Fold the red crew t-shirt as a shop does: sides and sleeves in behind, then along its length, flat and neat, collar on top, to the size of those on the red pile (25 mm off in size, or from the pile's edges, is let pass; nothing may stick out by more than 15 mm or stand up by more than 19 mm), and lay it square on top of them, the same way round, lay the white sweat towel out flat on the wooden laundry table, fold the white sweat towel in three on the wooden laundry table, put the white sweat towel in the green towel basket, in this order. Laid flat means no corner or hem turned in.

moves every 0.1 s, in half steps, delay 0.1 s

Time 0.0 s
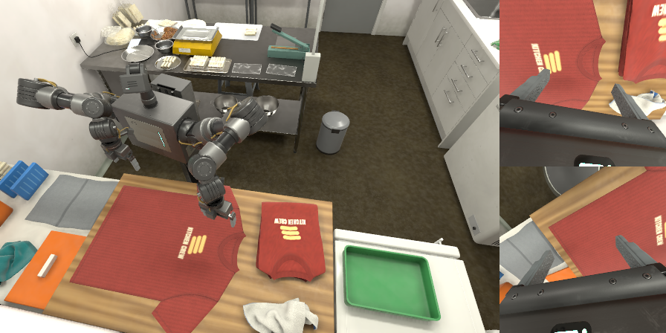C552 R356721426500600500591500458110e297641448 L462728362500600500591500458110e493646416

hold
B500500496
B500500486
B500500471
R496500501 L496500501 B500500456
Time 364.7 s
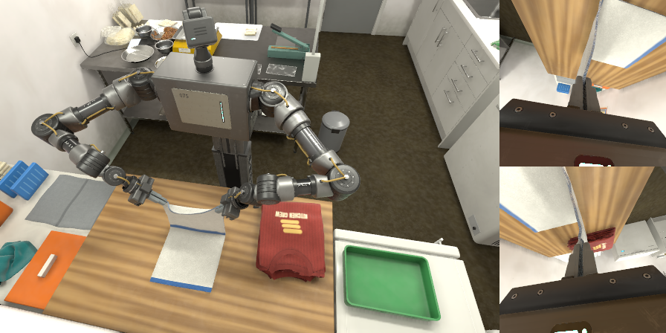C552 R405730383566574489518499598004e309666426 L459729373434574513483502402003e566676367

R508544543491500501500e493528525 L508544541491500501500
R508546543491500501500e495534526 L508544543493500502500
R508544543490500503500e494536528 L508544543493500502500
R507544541490500503500 L508542541491500501500
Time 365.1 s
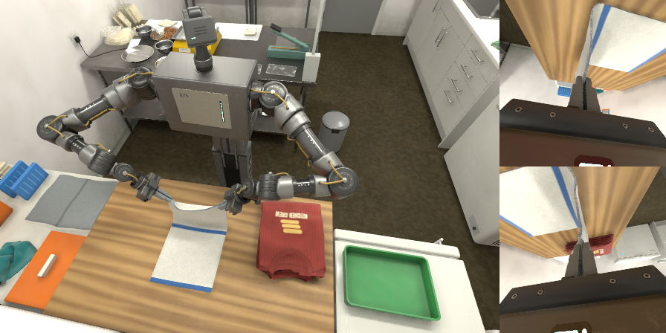C552 R406739391566574485517505598004e308672430 L460738381434574508483496402003e568684372

R506544543493500502500 L508542541491500501500
R508544543493500502500 L510544542491500501500
R508542543491500501500 L510544542490500503500
R507542541490500503500 L508542541490500503500
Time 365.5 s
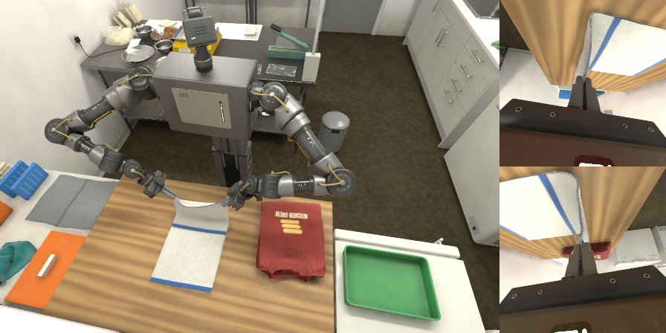C552 R408748400565574481517510598004e307680436 L462747390433574504482490402003e571692378

R507542541490500503500 L508542541491500501500
R507542539489500502500 L507542541489500502500
R507542539487500502500 L505542538486500503500
R507542539482502504500 L507540539482500502500
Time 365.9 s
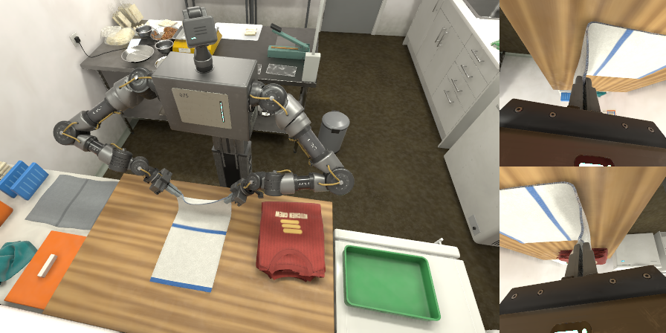C552 R409756408564573476517517597004e307688444 L463756398432573500482483403003e574701388

R507540539481502506500 L507540539480498501500
R507540539481502506500 L507538539480498503500
R507540539479500505500 L507540539480498503500e519544594
R507540539479500505490 L508540537478500503500
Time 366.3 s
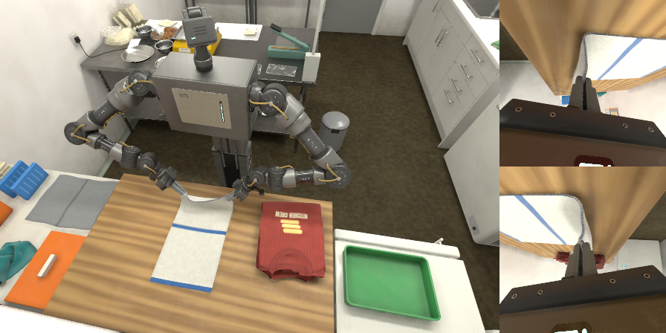C552 R411764415561572467517529594004e308697455 L465764406431572491483472406003e578710403

R505540538479502505500e516538561 L506540536478500503500
R504538536481502506500e519536558 L506538536478498503500
R503536533481502506500e521534554 L507534532480498501500
R504530529483500505500 L507530528482498502500
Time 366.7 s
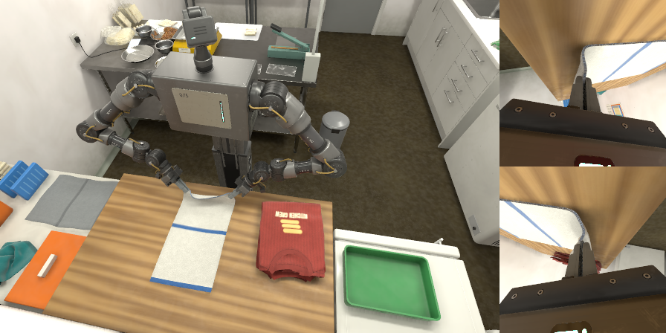C552 R412772423559569457516542589003e311705467 L466772413430569481484459410003e580717421

R504526523486500503500 L504526523485500501500
R505520517489500502500 L502522518489500502500
R502516513490502503500 L502516513491500501500
R502510511 L503510510494498500500
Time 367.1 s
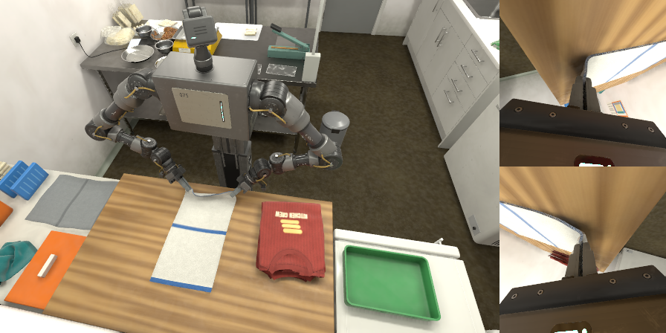C552 R413778428557566451515551585003e315710475 L467778418429566474485450415003e580720433

R502506507 L502504507
L501502503498500499500
hold
hold
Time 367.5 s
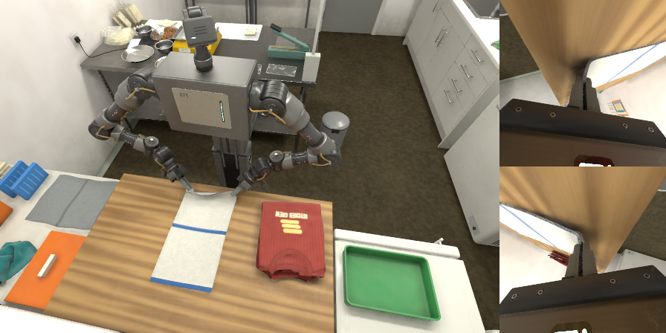C552 R413779429556565449515553584003e316711477 L467779420430565472485447416003e579721436

hold
L500498500
R500500500497500501500
R497500501 L500500500497500501500
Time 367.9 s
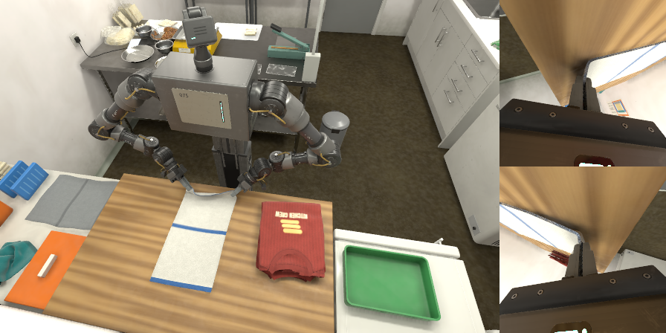C552 R413779429556565449515553584003e316711477 L467779419430565472485448416003e579721436

R494502506496500501500 L503504503495500502500
R488502509496502501510 L504504506493500502510
R488504510493502502508 L506504506493500502508
R490502509495500502519 L504502506496500501515
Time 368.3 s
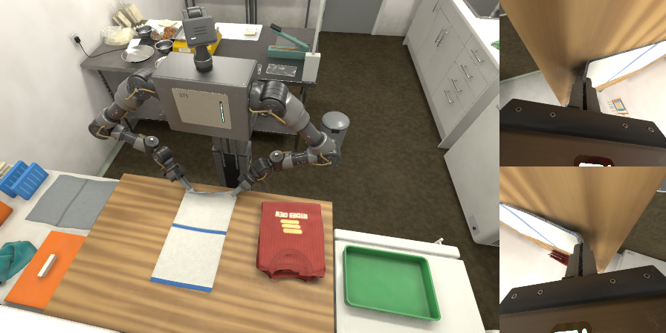C552 R412780430556564447515554583003e316711479 L468780420429564470485445418007e580721437

R495500509 L504502506
R495500509500500500517 L506500506500500500518
R493502512 L512500509
R489502517 L517502512
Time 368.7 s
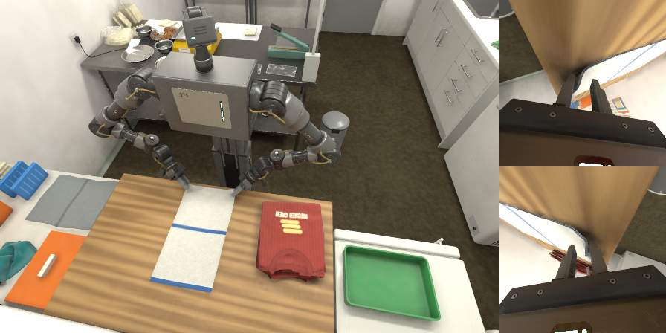C552 R411780432555563446515556581028e315710481 L469780421429563469485444419029e580721439

R487502523503500499500 L519502518502500501500
R486502527504500499500 L523502519504500499500
R483502528504500499500 L527500520505500498500
R482500527505500498505 L527500518505500498504
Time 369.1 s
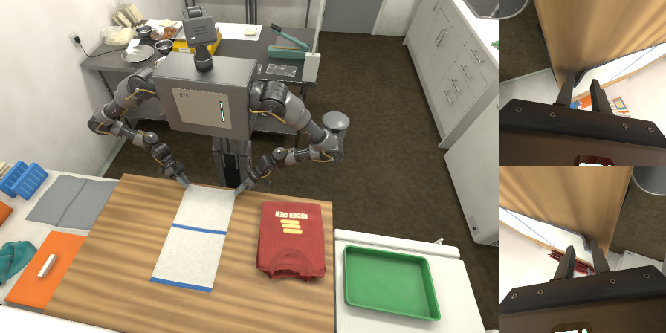C552 R408780436556564447515555582028e314708483 L473780424429564470485445418029e583718440

R480498525507500498500 L528498517507500498500
R481490523511500500511 L525492513510500497507
R486478516513502500500 L520480509512498496500
R485464505516504502509 L515464501515498493508
